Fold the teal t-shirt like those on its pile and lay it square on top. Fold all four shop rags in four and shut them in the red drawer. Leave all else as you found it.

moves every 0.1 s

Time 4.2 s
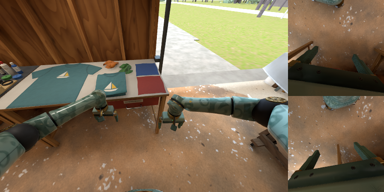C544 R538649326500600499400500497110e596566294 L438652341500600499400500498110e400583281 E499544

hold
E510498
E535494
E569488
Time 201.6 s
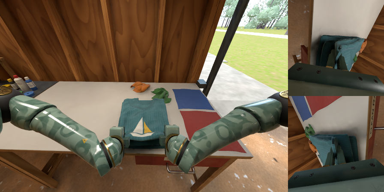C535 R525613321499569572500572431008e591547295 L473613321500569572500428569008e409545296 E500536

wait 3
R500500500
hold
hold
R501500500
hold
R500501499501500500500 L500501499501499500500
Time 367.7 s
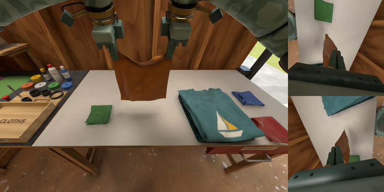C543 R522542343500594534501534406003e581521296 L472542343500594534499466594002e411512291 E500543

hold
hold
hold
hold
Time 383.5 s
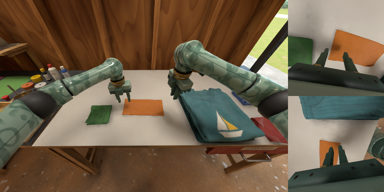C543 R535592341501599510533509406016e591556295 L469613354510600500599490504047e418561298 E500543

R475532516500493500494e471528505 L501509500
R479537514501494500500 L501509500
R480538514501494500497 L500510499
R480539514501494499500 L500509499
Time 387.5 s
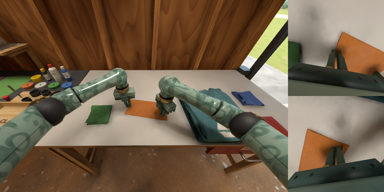C543 R526625337502600500547500412007e582577292 L474624355511599501599489504008e423567298 E500543

R500501499493500498500
R501501498497500499504
R501502498
R501502498500500500504
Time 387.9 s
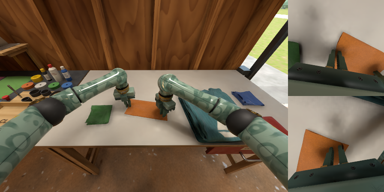C543 R527625337503600494547493412015e580575294 L474624355511599501599489504008e423567298 E500543

R502502498
R502502498500500500504
R502502498
R502502498499500500504
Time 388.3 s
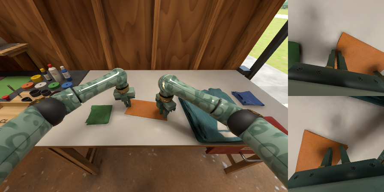C543 R527625336503600495547494412024e581576293 L474624355511599501599489504008e423567298 E500543

R502501498
R501502498500500500503
R501502498
R501502498
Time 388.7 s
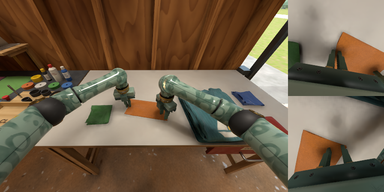C543 R527625335503600495547494412031e582576293 L474624355511599501599489504008e423567298 E500543

R501502498501500501500
R501502499502500501500
R501502499503500502500
R501502500503500502500
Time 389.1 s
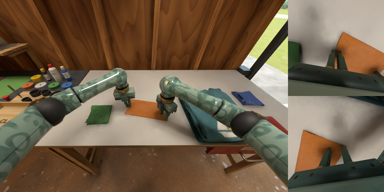C543 R528625334501600498547497412031e583577292 L474624355511599501599489504008e423567298 E500543

hold
hold
L503499499500499502500
L504493498500497504500
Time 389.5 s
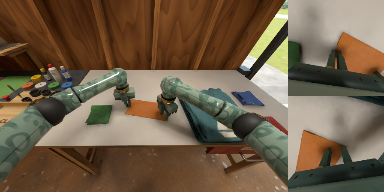C543 R528625334500600499547499412031e584577291 L474624355510599501599490505007e423567298 E500543

L505488498499495505500
L505486499499495506500
L504484500499495506500
L504484500499496505500
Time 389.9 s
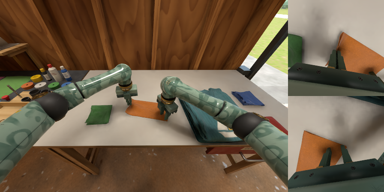C543 R528625334500600499547499412031e584577291 L476618354502600500599498512003e427562300 E500543

L502490500500497503500
L501496500
L500500499500500500500
hold
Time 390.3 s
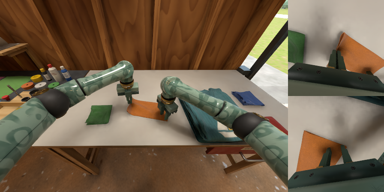C543 R528625334500600499547499412031e584577291 L476616354500600500599500514003e428560300 E500543

hold
hold
R501493500 L507493499501503500500
R501485499 L513486497502505500500
R500480499 L517482496503506500500
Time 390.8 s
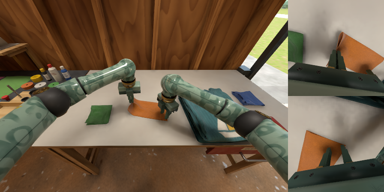C543 R528621334500600499547499412031e585575291 L480612353500600502600500510003e429559300 E500543

R500479499 L516482496503506500500
R499479500 L516482497503506500500
R502479499501501500503e503490503 L516483496503506500500
R515476494502504500500 L517487496502506501500
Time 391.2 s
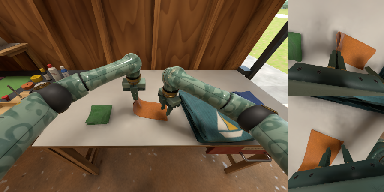C543 R528614334501600500547499412034e586570293 L486606352500600506600500502003e432556301 E500543

R528472489502508501504 L517491496502505501500
R535470486503510501500 L519493496502504501500
R536469485503511501503 L518494496502503501500
R536469485503511500500 L517494496502503501500
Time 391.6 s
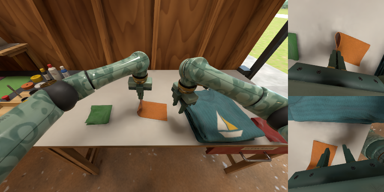C543 R543600328500600505533505406041e600562289 L494602351499600509600502495003e437554302 E500543

R537469485502511500503 L517494496502503501500
R537470485502511501500 L518493495503504501500
R537471484502511501500 L519494496503504501500
R538477484502510500500 L522500495503503501500
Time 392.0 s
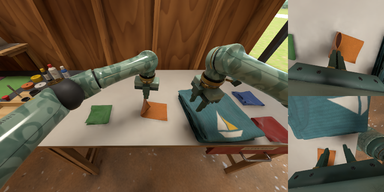C543 R558588322500600509518509402044e614553280 L502600349498599513599504490003e443552302 E500543

R540483484501509500504 L524506495503503501500
R541487484500509501500 L525509494503503501500
R541488483499508501500 L526508494503503502500
R540488483499508500500 L526508494503502502500
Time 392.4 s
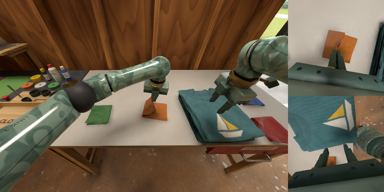C543 R575583316500600509506509401048e626548266 L512604347496599517599507486003e452554301 E500543

R537488485500507500500 L526509494504502501500
R523492490500505500500 L522514495503502501500
R509497496 L519518496503501501500
R501500500499500500500 L517521496503501501500
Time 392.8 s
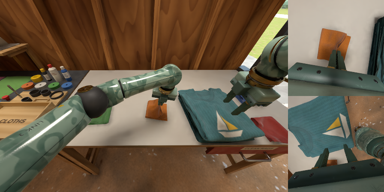C543 R583580312500600509500509400048e631545257 L521610346494598521598509485003e461556298 E500543

L517521496
L518521496502501501500
L517519496502501501500
L511512497502501500500
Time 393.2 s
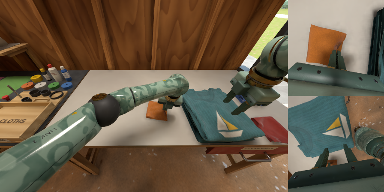C543 R583580312500600509500509400048e630546257 L528618344493597523598511484003e470560294 E500543

hold
hold
hold
L501502499
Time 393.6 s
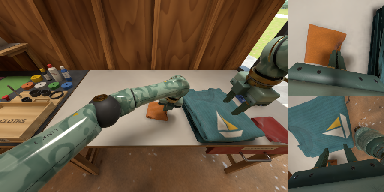C543 R583580313500600509501509400048e630546257 L529619344493597524598511483003e470561294 E500543

L502505499
L502504499
L501501499
hold
hold
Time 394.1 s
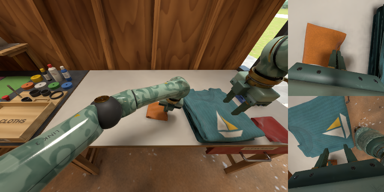C543 R583580313500600509501509400048e630546257 L529621344493597524598511483003e471561293 E500543

L502499499500500499511
L503498499500500497525
L504497499500500496500e495497503
L503495499500500496500
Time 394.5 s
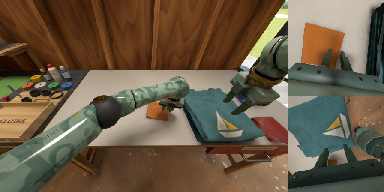C543 R583580313500600509501509400048e630546257 L530620344497597524598508483028e470561294 E500543

L503487499500500497500
L502479500500500497505
L501473500500500496500
L500474500500500496500
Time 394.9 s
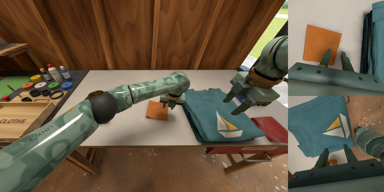C543 R583581313500600509501509400048e630546257 L532614344501597524599504483033e467558296 E500543

L500484499
L500494499
hold
hold
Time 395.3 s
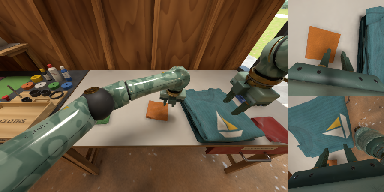C543 R583581313500600509501509400048e630546257 L532609344503597524599501483033e466556297 E500543

L483494499498499501503
L467488499496498502507
L457484499495497502500
L457484498495497502503
